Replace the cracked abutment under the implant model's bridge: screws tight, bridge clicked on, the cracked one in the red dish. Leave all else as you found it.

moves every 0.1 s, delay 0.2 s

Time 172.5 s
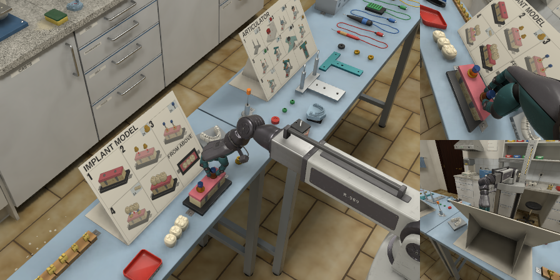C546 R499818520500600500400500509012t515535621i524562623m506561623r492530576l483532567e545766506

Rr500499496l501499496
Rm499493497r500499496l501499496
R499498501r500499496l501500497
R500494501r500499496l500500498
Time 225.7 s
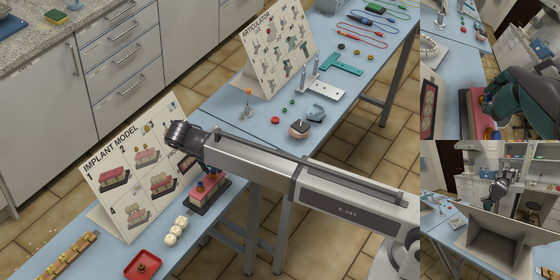C546 R499814520499600500597501524021t514528622i524562622m506565623r493528567l483530558e495763499

R500500500501447500500r499501504
R500500500501445500500r500501503l500501502
R500500500501445500500r500501503l500501502
R501500500501445500500i500501500r500501503l500501502
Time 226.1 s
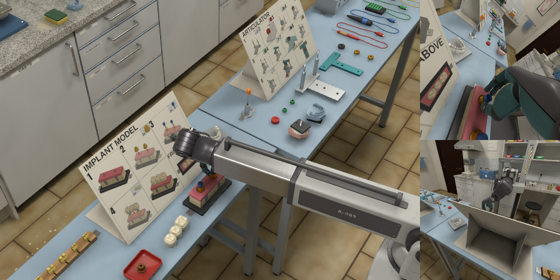C546 R499814520500600499564501577023t515529622i524566623m506567623r492530574l482531565e508763486

R501500501500445501500r500501503l500501504
R501500501500445501500l500500504
R501499501501445501500l500500503
R501499501500445501500
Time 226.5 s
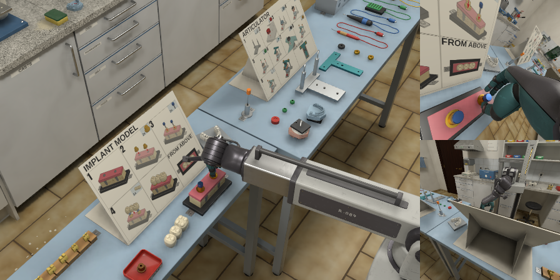C546 R499814520501600499487501599023t515529622i524567623m506567623r492531578l482532569e530763483

R500500501500445502500
R500500502500445502500
R501499502499445501500
R500499502499445501500
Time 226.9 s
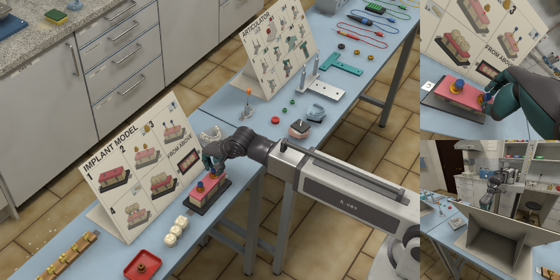C546 R499814520502600500418501557023t515529622i524567623m506567623r492531579l482532570e544763495

R499499502499445502500
R499500502499445501500
R500500502499445500500
R500499501498445500500
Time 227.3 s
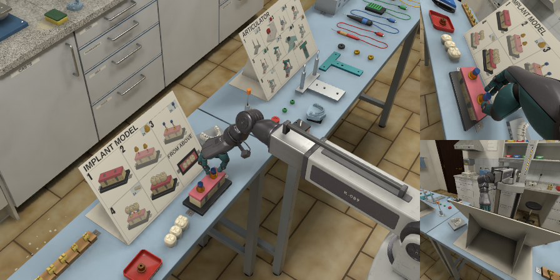C546 R499814520501600501402501479023t515529622i524567623m506567623r492531579l482532570e541763515

R500499501498445500500
R499500501499445500500
R499500501499445499500
R499499501499448499500
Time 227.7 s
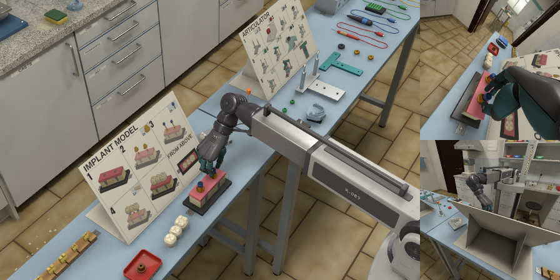C546 R499814520500600501450501414023t515529622i524567623m506567623r492531579l482532570e525763530

R499499501499468499500
R500500501499489499500
hold
R500500501t500501500i500501500m500499500
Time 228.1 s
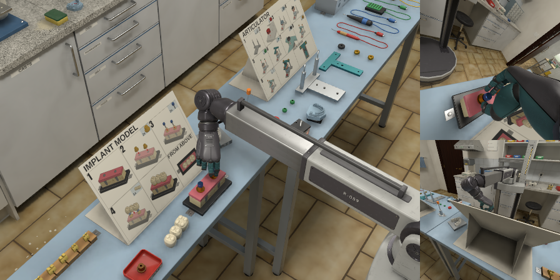C546 R499814520499600500506500400023t515529622i524567623m506567623r492531579l482532570e512763532

Rt500504500i500497500m500495500
Rt500504500i500497500
Rt500504500m500495500
Rt500504500i500497500m500499500
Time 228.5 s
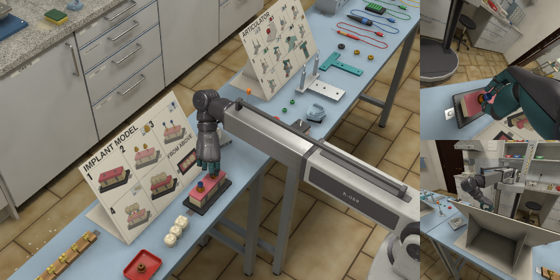C546 R499814520500600500507500400017t515532622i524565623m506563623r492531579l482532570e512763532

Rm500501500
Rt500501501i500497500
Rt500498500i500497500
Rt500503499i499500500m500497499
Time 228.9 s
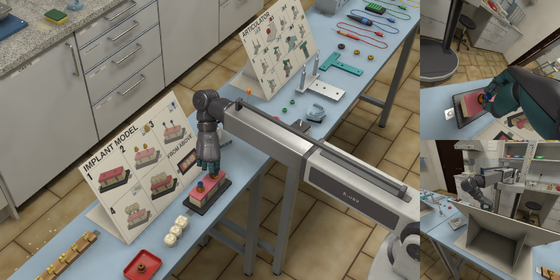C546 R499814520500600500507500400014t515534622i524562623m506564623r492531579l482532570e512763532

Rt501511496i499496499m500493498r500499497l501500498
R500500500500503500500t501513495i499495499m500493497r500499496l502499496
R500500500500522500500t502514495i499494498m500493497r500499496
R500500501500543500500t502514494i499494498m499492497r500499496l502499496
R500500500500553500500t502515494i499493498m499492497r500499496l501499496
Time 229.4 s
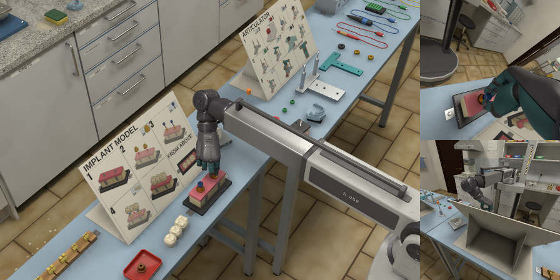C546 R499814520500600500500500400011t515536621i524561623m506562623r492530576l483531567e516763532

R500499500500555500500t502517493i498491498m499491496r500499496l501499496
R500499500500555501500t502519492i498490497m500490496r500499496l501499496
R499500501500555501500i498489497r500499496l501500497
R499500501501555501500t502520491r500499496l500500498
